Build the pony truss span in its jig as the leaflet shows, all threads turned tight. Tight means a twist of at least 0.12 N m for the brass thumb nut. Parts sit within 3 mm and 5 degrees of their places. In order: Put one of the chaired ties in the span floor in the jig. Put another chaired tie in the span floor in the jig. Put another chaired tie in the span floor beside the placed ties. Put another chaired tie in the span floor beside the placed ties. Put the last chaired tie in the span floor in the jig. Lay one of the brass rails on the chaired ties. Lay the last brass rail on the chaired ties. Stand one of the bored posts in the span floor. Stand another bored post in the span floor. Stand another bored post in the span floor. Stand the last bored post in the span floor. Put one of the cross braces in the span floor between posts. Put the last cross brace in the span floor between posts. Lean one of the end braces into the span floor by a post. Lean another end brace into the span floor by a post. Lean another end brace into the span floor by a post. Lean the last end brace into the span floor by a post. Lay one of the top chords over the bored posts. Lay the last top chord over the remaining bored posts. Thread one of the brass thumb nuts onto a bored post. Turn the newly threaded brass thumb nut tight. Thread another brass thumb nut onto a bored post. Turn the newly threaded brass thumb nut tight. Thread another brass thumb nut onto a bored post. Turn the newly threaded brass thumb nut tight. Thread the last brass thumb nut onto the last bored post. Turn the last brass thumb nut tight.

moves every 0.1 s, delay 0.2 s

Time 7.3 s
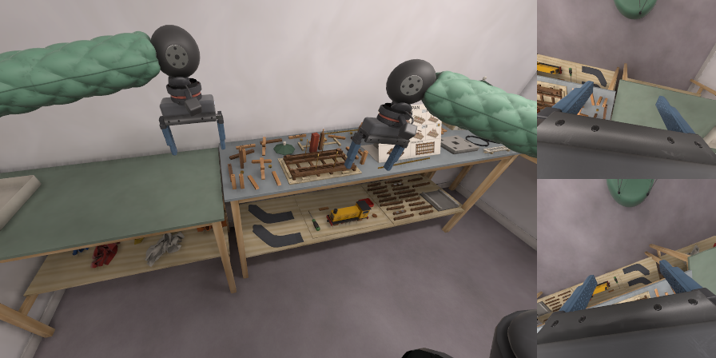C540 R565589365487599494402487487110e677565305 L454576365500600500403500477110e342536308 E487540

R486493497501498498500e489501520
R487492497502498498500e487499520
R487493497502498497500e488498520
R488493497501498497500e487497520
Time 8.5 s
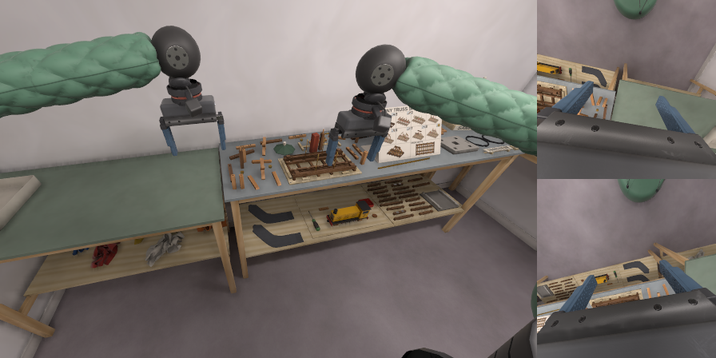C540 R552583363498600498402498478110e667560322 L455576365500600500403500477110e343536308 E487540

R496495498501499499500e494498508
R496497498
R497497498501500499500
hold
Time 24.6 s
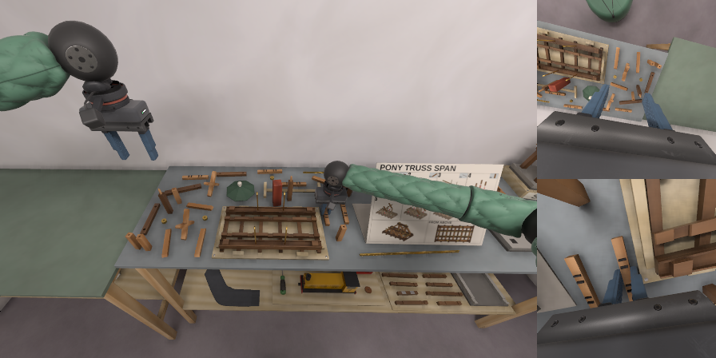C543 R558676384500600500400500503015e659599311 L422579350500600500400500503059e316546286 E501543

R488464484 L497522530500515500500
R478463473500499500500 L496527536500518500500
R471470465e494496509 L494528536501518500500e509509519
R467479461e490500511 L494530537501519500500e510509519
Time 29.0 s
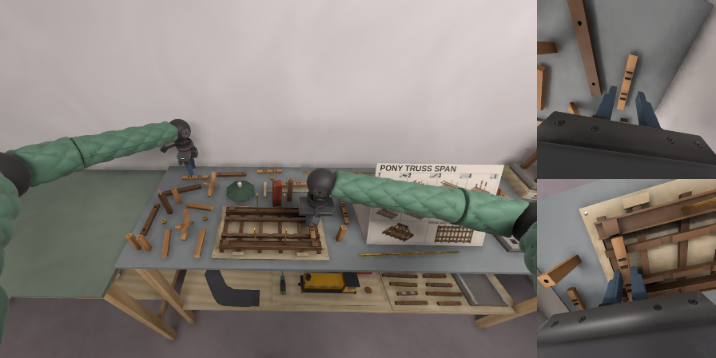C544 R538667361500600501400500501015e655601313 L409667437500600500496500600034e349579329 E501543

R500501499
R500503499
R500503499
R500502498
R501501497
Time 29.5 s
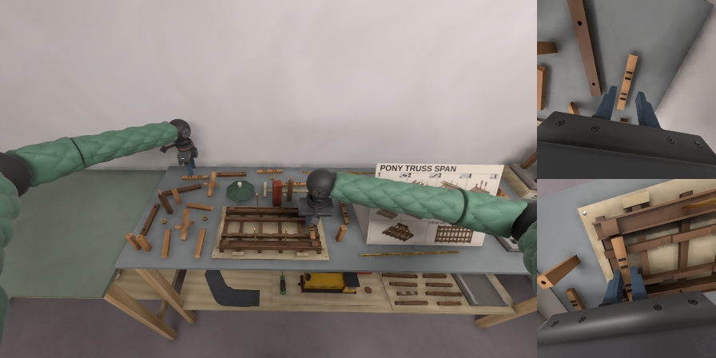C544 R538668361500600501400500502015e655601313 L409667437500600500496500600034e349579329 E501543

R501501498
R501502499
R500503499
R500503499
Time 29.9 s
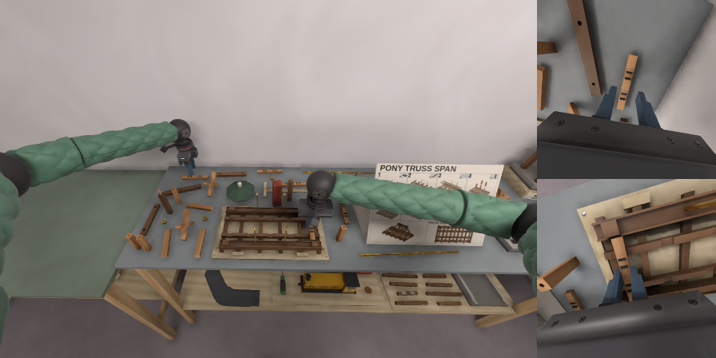C544 R538669361500600501400500501015e655602313 L409667437500600500496500600034e349579329 E501543

R500502499
hold
hold
R501500499500500500513 L501505499
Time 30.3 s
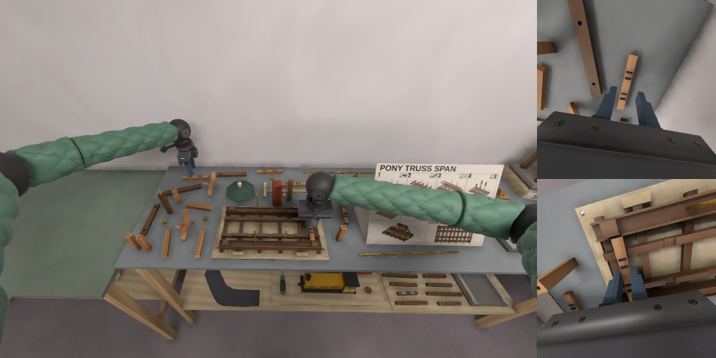C543 R538670361500600501400500501015e654602313 L409667437500600500496500600034e349579329 E501543

L500512498
L500521498
L500525499
L501519499
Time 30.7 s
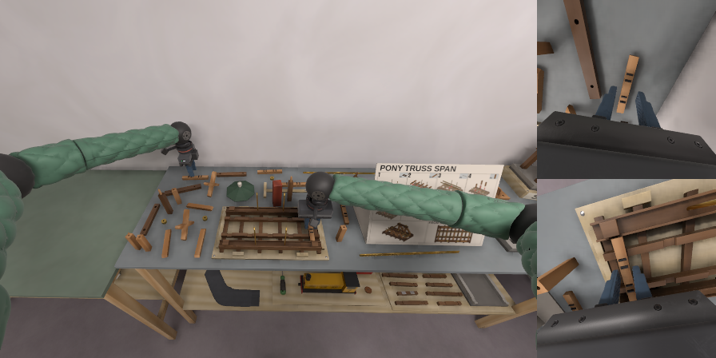C543 R538670361500600501400500501028e654602313 L409673437500600500496500600034e350581329 E501543

L500512498
R500498499
hold
hold
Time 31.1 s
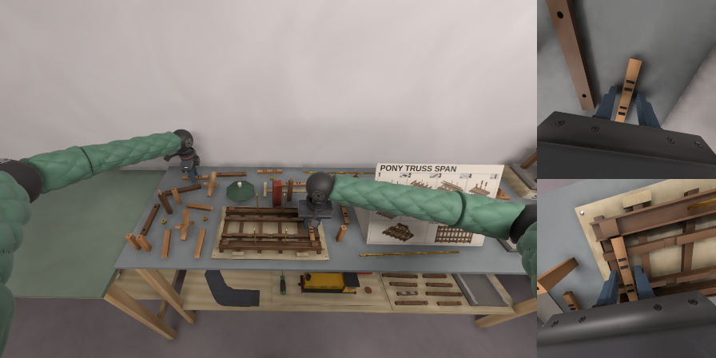C544 R538670361500600500400500501028e654602313 L409679436500600500496500600034e351584329 E501543

L501499499500500500466
hold
hold
hold
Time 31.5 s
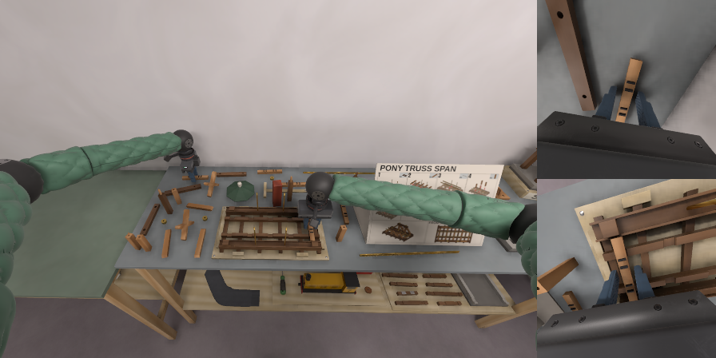C543 R538670361500600501400500501028e654602313 L409679436500600500496500600034e351585329 E501543

hold
hold
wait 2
R501492499 L501492499
R501483500 L501485499e506495507
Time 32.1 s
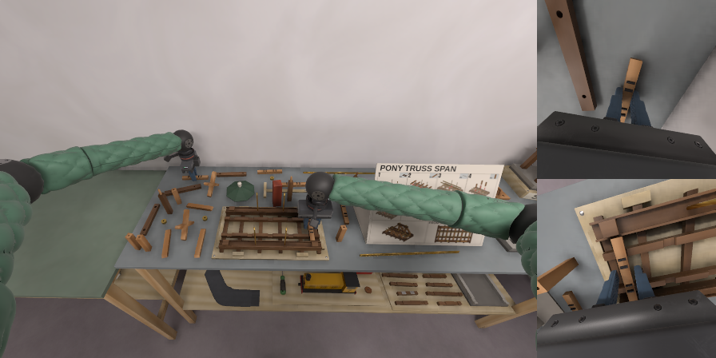C544 R538670361500600501400500501028e654602313 L409679436500600500496500600015e351585329 E501543

R500469502501502500500 L502471497500498500500e502489505
R499459506501506500496 L504459494500496500500e498486502
R497454514502511500500e494483515 L509452486500493500500e495484499
R496456521503515500500 L515451479500489500500e494485498
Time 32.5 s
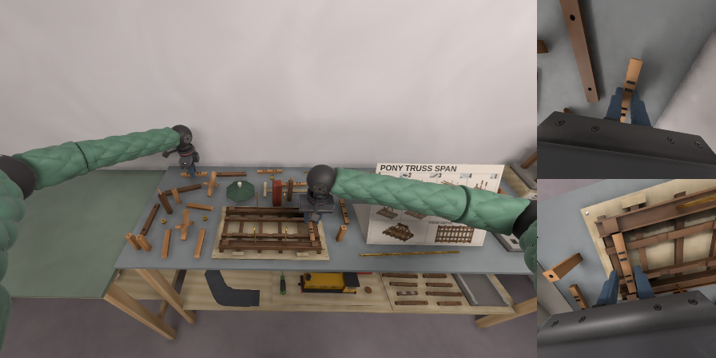C544 R538659363500600502400500505028e655598314 L410669435500600500493500600015e348579328 E501543

R495462526503517499500 L520456473500485500500e493487496
R495470527503518499500 L523464468499482500500e495490497
R496477527503518499500 L524473466499481500500
R496480527504519499500 L525479465499481500500
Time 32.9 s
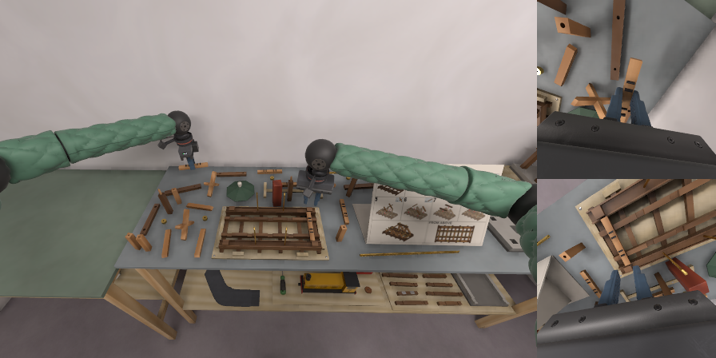C543 R536643373502600505404500528024e651592321 L417651425500600501473499596015e343572324 E501543

R496484526504519498500 L525485465499481500500
R496486526503519498500 L525487466500480500500
R496489525503518498500 L525490466500481500500
R496491526504518498500 L525493465500481500500e502501502
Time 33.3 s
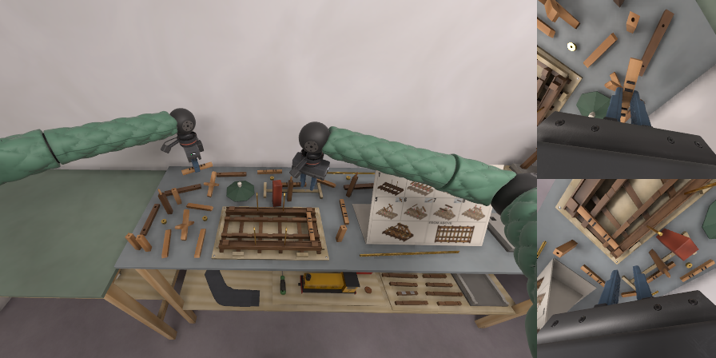C544 R534637385506599509416501554024e645591327 L427645411500600500447500585015e339571321 E501543

R497493525503518498500 L524496466499481499500e503502503
R496495525503518498500 L524498466499481499500e503503503
R497497526503518497500 L525500466500481500500e505508504
R496499525503518497500 L525501467500481500500e506508505
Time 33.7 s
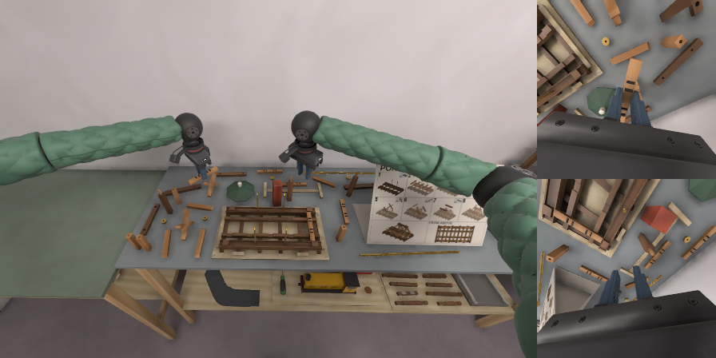C544 R532634396512599510433500574024e637591333 L437643397500600500426500567015e338570319 E501543

R497502525502518497500 L525503466500481500500
R496504524502518497500 L525505466500481500500
R496507525502518497500e474497517 L525508465500480500500
R497510524502518497500e476487518 L524511466499481500500
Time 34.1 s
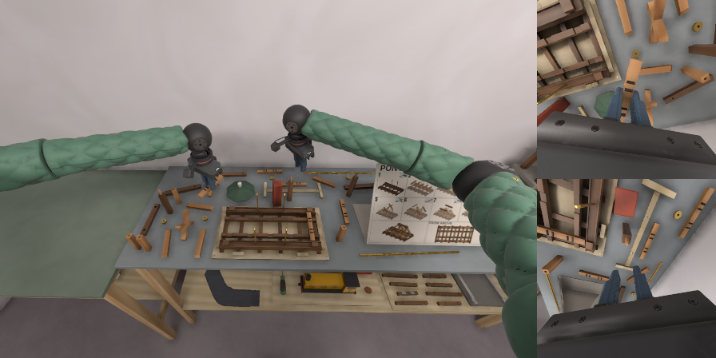C544 R530635407519598509455501589024e628592339 L447645383500600501410500544015e339573320 E501543

R497515525502519496500e473490518 L525515465499481500500
R497521524501518496500 L525518467500481500500
R496531522501517497500 L523526469500482500500
R497540520501515498500 L520531473500485500500
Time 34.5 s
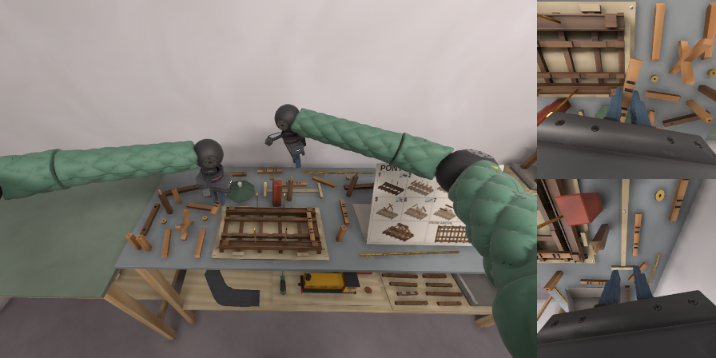C544 R528642418526596504481501598024e619588345 L457652369500600500401500517015e342579322 E501543

R499547514501511498500e473522505 L513530481500490499500e510519504
R500545507501506499500e479520502 L506523491
R500533502 L502515496500499500500
R501520499 L501510498
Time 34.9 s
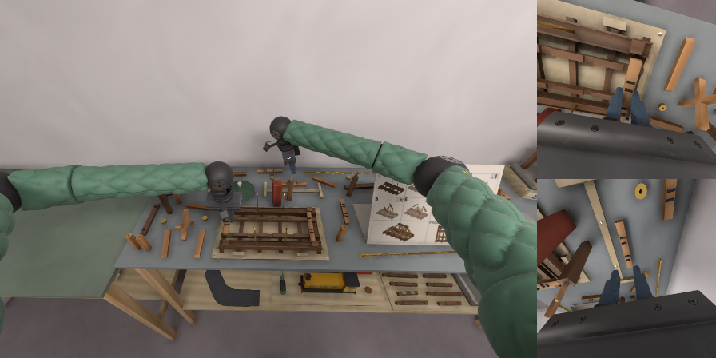C544 R527660425530595500498501600024e610596346 L463664362501600500400501502015e345586322 E501543

R501508499501500500500 L501505499
R501503499 L501502499
L501501499
hold
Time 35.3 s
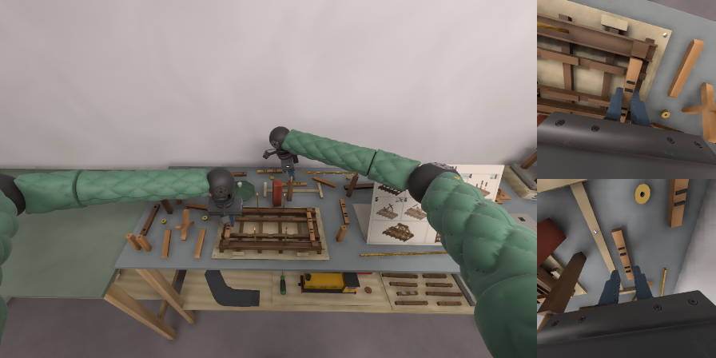C544 R527666425530595501498500600024e609600346 L463667362500600500400500501015e346588322 E501543

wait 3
L501499499
hold
L502499499
hold
L501499499
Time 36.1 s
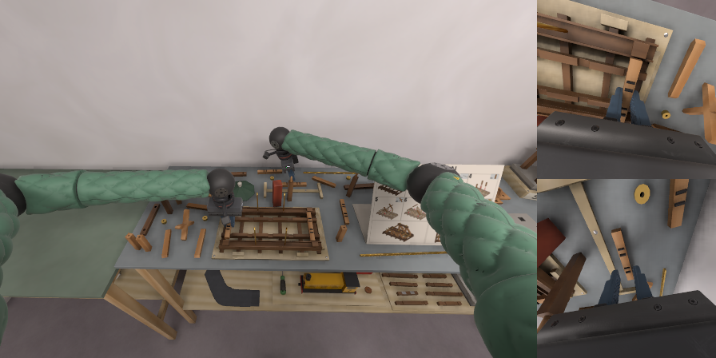C544 R527667425530595501498500600024e609600346 L463668362500600500400500502015e346589322 E501543

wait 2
L502500500
L503501501
L503501501
L502501500
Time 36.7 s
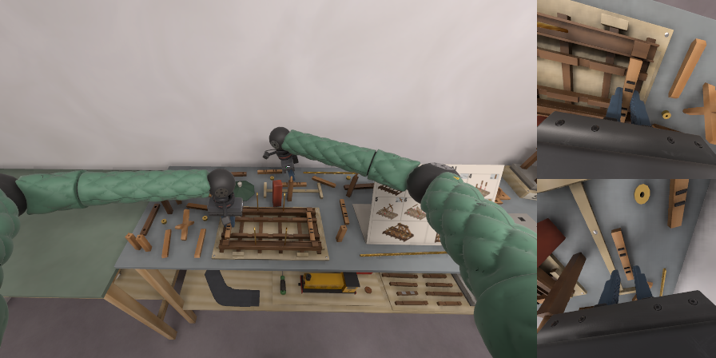C544 R527667425530595501498500600024e609600346 L463668362500600500400500501015e346589323 E501543

L501501499
L500502497
L500502497500500500500
L500503496
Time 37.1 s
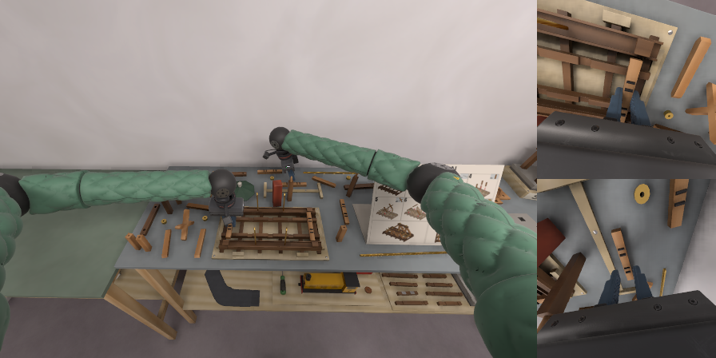C544 R527667425530595501498500600024e609600346 L464669363500600501400500501015e346589323 E501543

L501504497
L501505498
L501503500
L501502499
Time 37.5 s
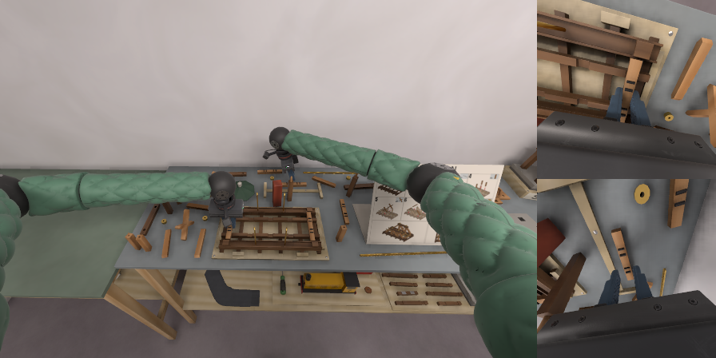C544 R527667425530595501498500600024e609600346 L464671362500600500400500501015e347590322 E501543

hold
hold
R500505498 L501500499500500500513
R498512497
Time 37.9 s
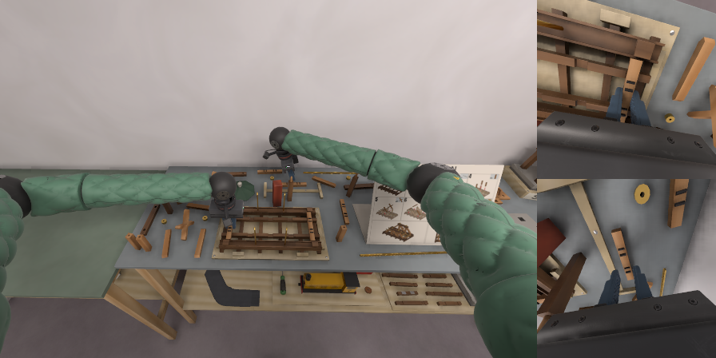C544 R527667425530595501498500600024e609600346 L464671362500600500400500501015e347591323 E501543

R499521497
R500525498
R500520498e489509501
R500511499
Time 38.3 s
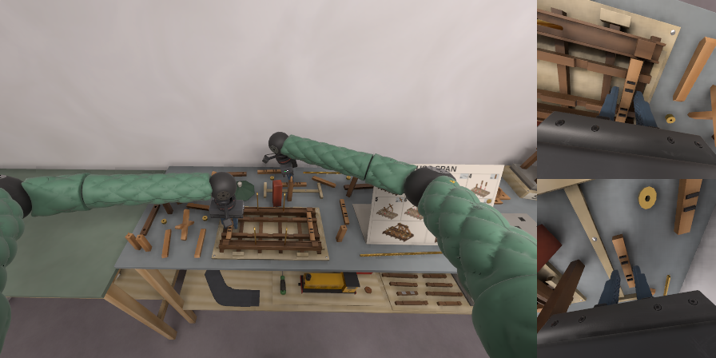C544 R526675425530595501498500600024e608604345 L464672362500600500400500501028e347591322 E501543

R501503499
hold
hold
R501499499500500500476
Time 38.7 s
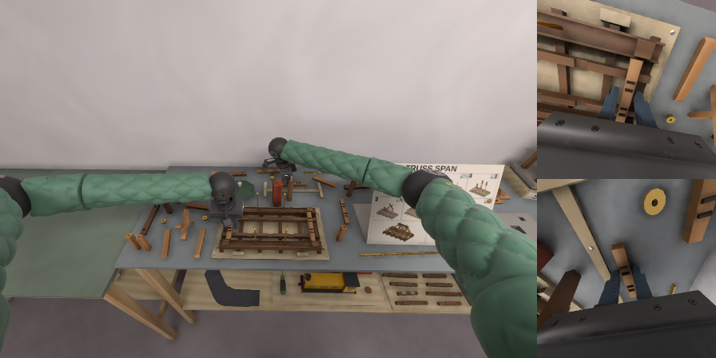C544 R526678424530595501498500600024e607604345 L464671362500600500400500501028e347590322 E501543

hold
hold
hold
hold
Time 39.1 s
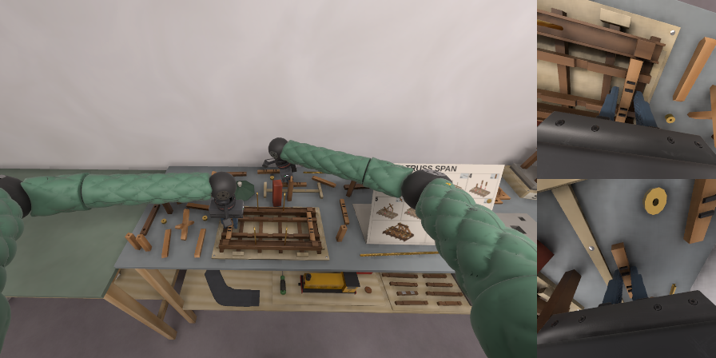C544 R526678424530595501498500600015e607605345 L464671362500600500400500501028e347591322 E501543

hold
R501493499 L501492499
R501484499 L500483498
R501470499 L495470497
R500457498e499483507 L489460496e489480496
R498447495500498500500e501477508 L478456495e482475489
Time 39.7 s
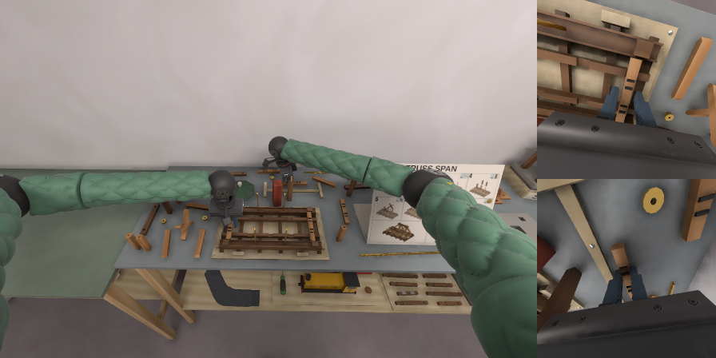C544 R526674424530595501498500600015e608602345 L463667362500600500400500501028e345588322 E501543

R496442493500495500500e501476508 L469457494
R493444487499492500500e501478507 L463462492
R490445483499489500500e502478506 L459464492
R486450478500485500500e502469508 L457468491
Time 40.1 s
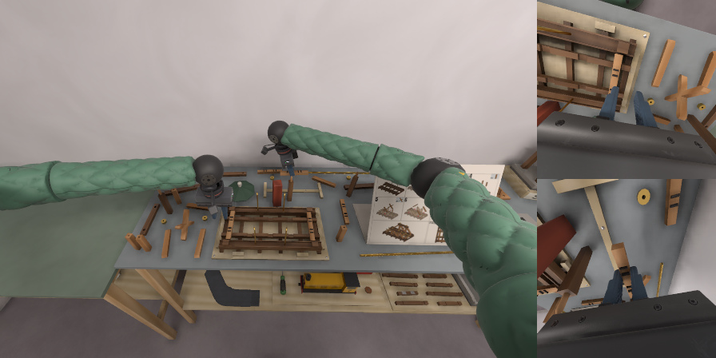C544 R525653422530595502493500600015e612592347 L453650360500600500400500501028e334577313 E501543

R484457474500482500500e502464508 L457470491
R483465472499481500500e501471506 L455472491
R482472471499480500500e498474506 L454471491
R482480471500481500500e497473506 L454473491
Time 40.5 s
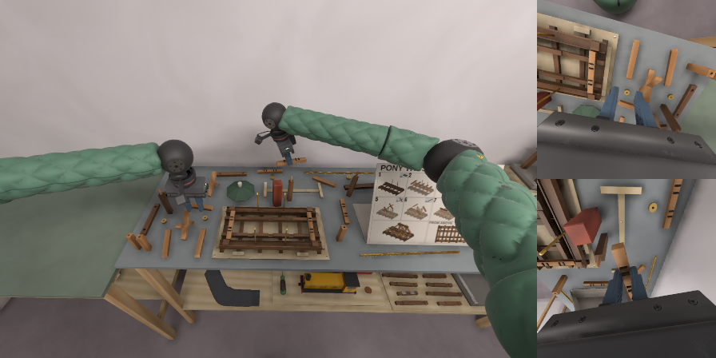C544 R518633413529595509470500595015e616579349 L434637357501600500400501501028e322568296 E501543

R482483471500481500500e497476505 L453473491
R482488471499481500500 L454474491
R481491471499480500500 L456473491
R481494470499480501500 L457472492
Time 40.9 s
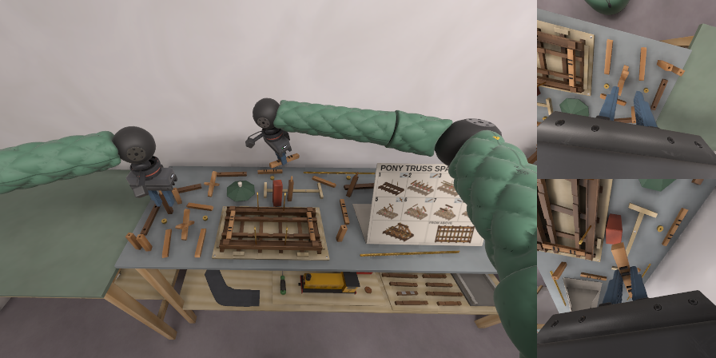C543 R511625402525595517445500583015e617569351 L415626354501600500400500501028e312561276 E501543

R482496471500481501500 L463473492
R482499471500481500500 L474477494
R481502471500480500500e491500504 L487483497
R481506470500480500500e490501504 L496490499
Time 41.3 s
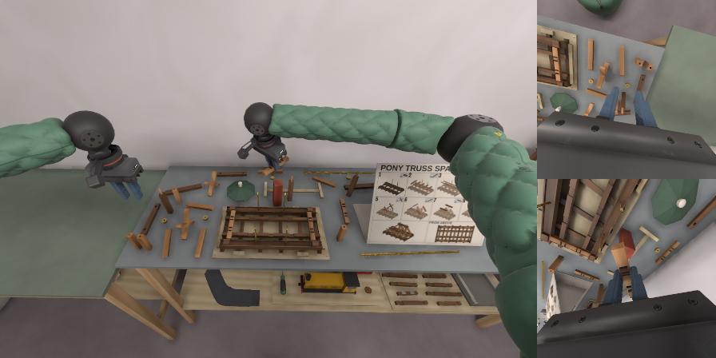C543 R503623390519595523423500564015e616569352 L398615351501600500400501501028e308557260 E501543

R482508471500481500500e492505503
R482512470500481500500e491509503
R481515470500481500500e489508504
R480521469499480500500
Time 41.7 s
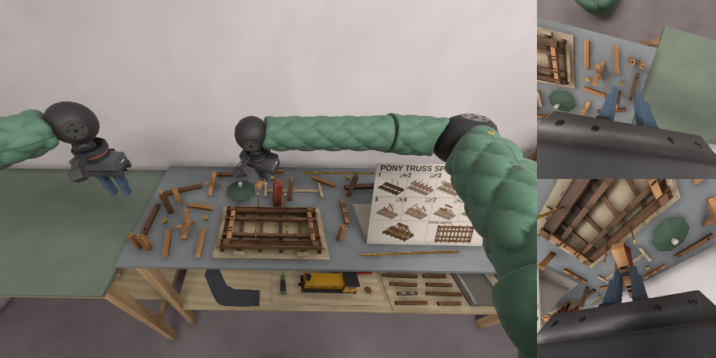C543 R494627378512595528408500539015e613570353 L395613351500600500400500501028e308557259 E501543

R481526471499481500500e489525501
R484538473500483501500e490534498
R488546478500486501500
R493552486500491500500
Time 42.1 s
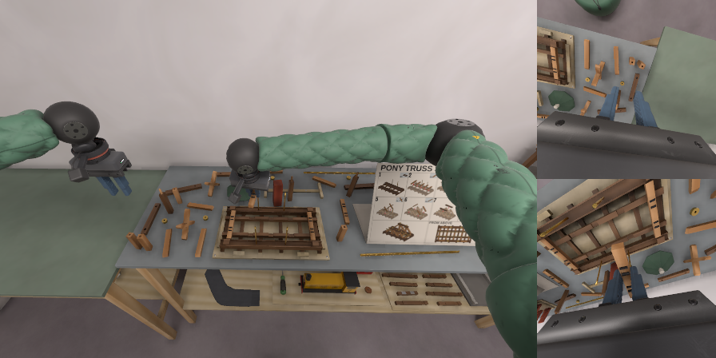C543 R486637366504595529401501512015e609578353 L395612351500600500400500501028e308557260 E501543

R497551494500496500500 L501498499
R500541497e495523496
R501529498
R501517499
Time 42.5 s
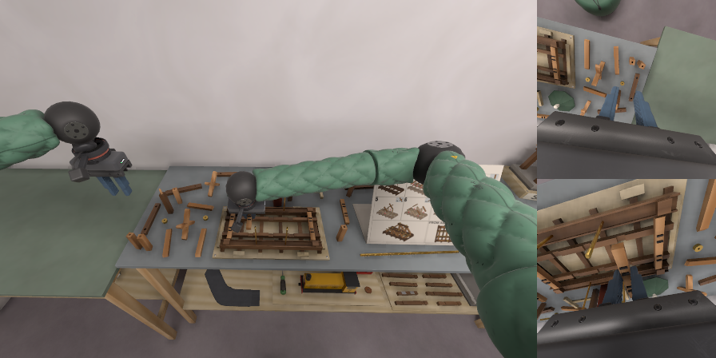C543 R483659361501596529400501501015e607590351 L395612351500600500400500501028e308557259 E501543

R501511499
R501506499
R502503499
R501501499
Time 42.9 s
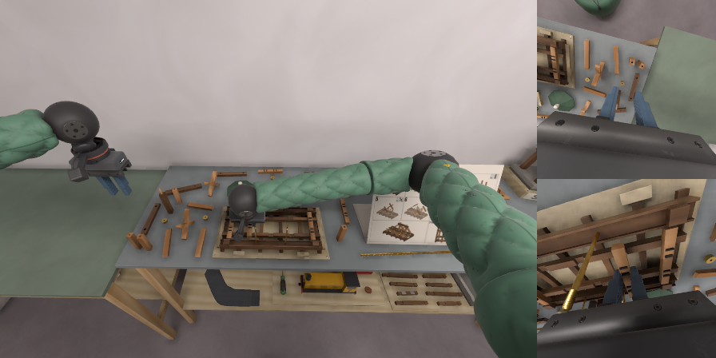C543 R483666361501595530400500501015e607593350 L395612351500600500400500501028e308557259 E501543

R501500499
hold
hold
R502501500
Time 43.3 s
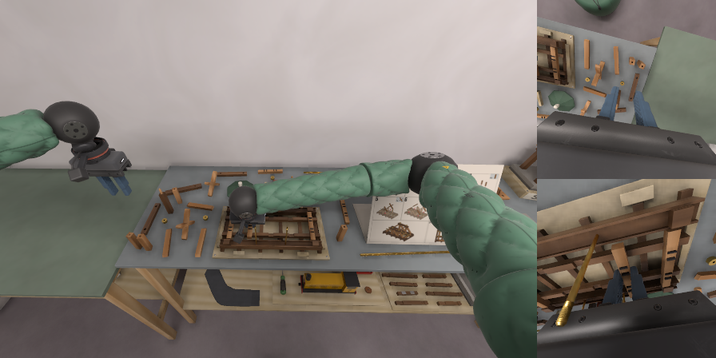C543 R483667361501595530400500501015e607594350 L395612351500600500400500501028e308557260 E501543

R502503500
R502503499
R501501498
R501501498
R501501498
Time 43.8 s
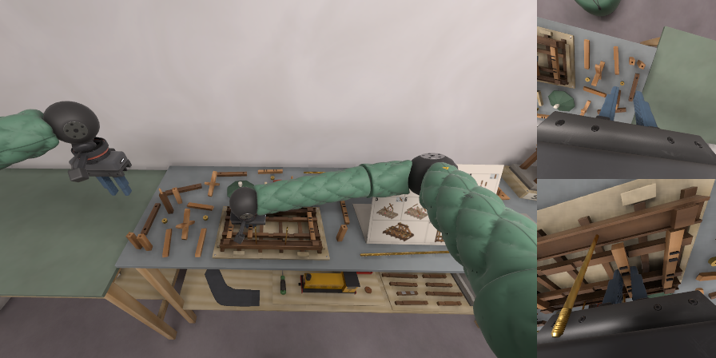C543 R483668361501595530400500501015e607595350 L395612351500600500400500501028e308557260 E501543

R501502499
R501503499
R501503499
R501502499
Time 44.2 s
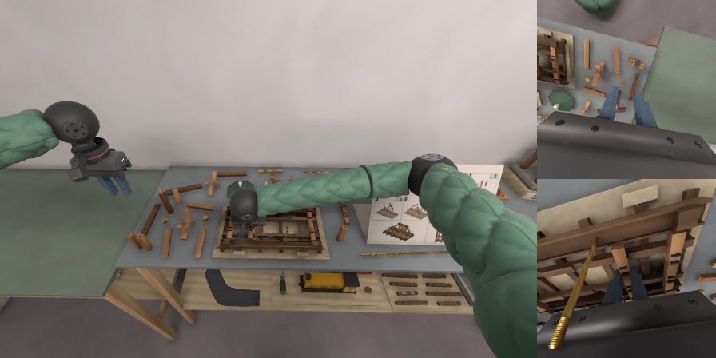C543 R483670361501595530400500501015e607595349 L395612351500600500400500501028e308557260 E501543

R501501499
hold
hold
R501500499500500500513
hold
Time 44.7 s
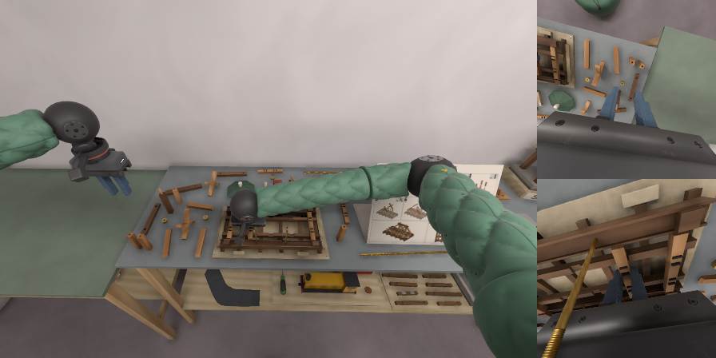C543 R483670362501595530400500501015e607596349 L395612351500600500400500501028e308557260 E501543

hold
R501499499
hold
hold
R501495499 L502499495
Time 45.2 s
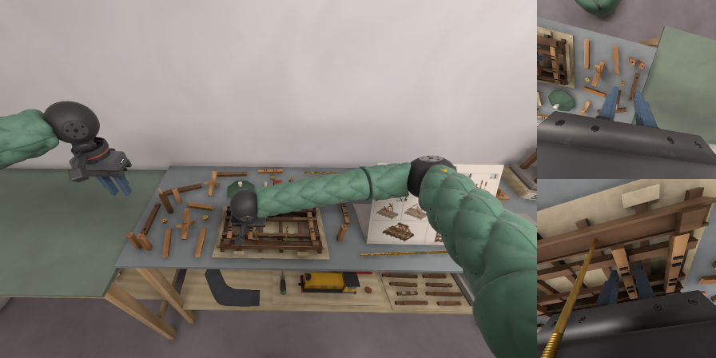C543 R483671361501596530400500501028e607596349 L395612351500600500400500501028e308557260 E501543

R501489499e497493503 L503499489
R505478498e503487503 L511501489500496499500
R514466497e512481501 L522503495500491499500
R526461496498500500500e526479496 L534507507500486498500
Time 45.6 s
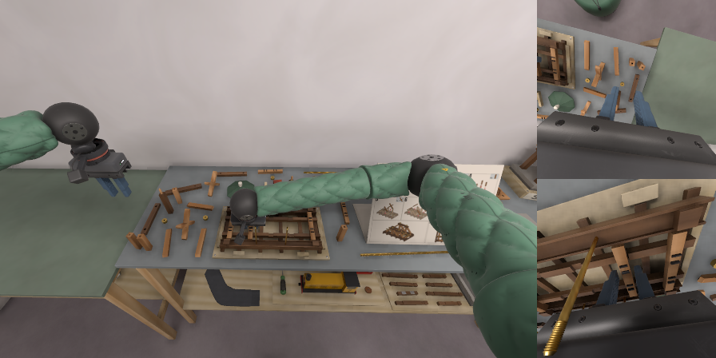C543 R483668361501596530400500501028e608593350 L396613348500600500400500501028e307557258 E501543

R537462495497500500500e536477491 L542509518501483498500
R545466495497500500500e542477486 L545510525501482497500
R548470493497500500500e544478482 L545510529501481497500
R549472492496500500500e545479478 L544511530501481497500e522509554
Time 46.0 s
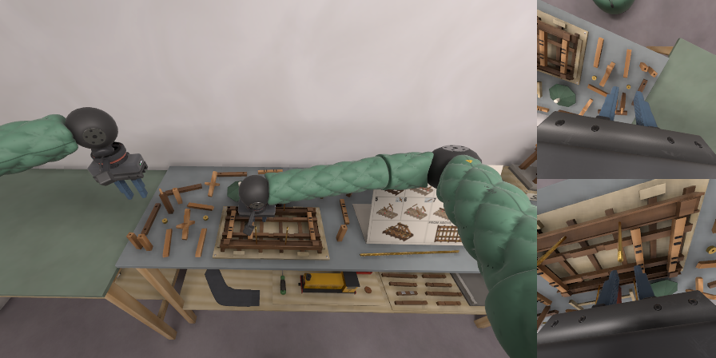C543 R495653360501596527400500501028e623583346 L410616353503600501402503480028e312560275 E501543

R549475491496501500500e546483474 L543511530501481497500
R550476492497501500500e546481471 L543510532502482497500
R551478492497500500500 L542511533502482498500
R553479492496500500500 L543512535502482497500
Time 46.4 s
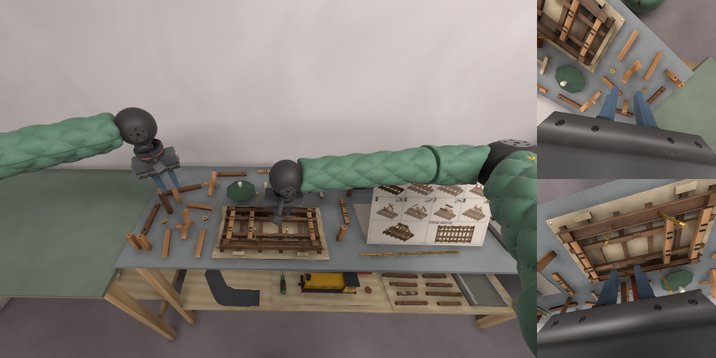C543 R515642357500597522400500502028e643575334 L428622366507600503412507454028e321564296 E501543

R553480492496500500500 L543512535502482497500
R552481493496500499500e540484461 L542512535503482498500
R552481492496500499500e537484459 L540513535503482499500
R553481492496500500500e537485454 L540513536503482498500
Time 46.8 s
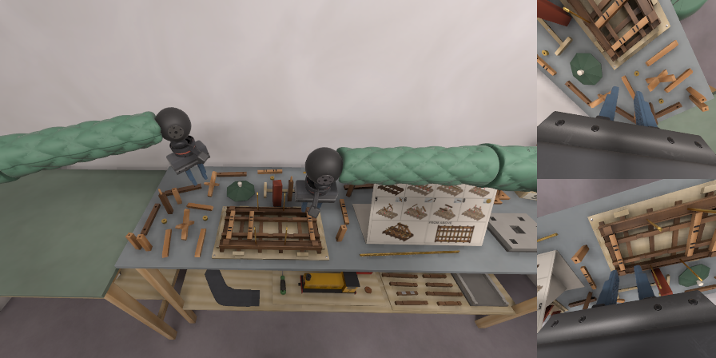C543 R537634354500598518400500501028e662568317 L445627381509599507427511432028e333569314 E501543

R554482492496500500500e536488451 L540513536503483498500
R552482492497500500500e530487453 L538513536503484499500
R553482492497501500500 L538514537503483499500
R553483492496501500500 L538515538503483499500e545513534
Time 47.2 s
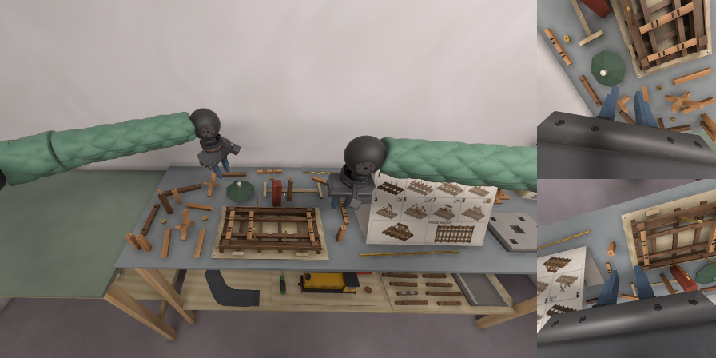C543 R559626351500599512400500501028e677561296 L462633397508599513447515417028e348575330 E501543

R552484492496500499500 L537516537503484499500e547513532
R551484493496500499500 L535516538503484499500e546515528
R553483492496500500500 L534518539503484499500e549516527
R550484492496500500500 L531518538503485499500e548514524
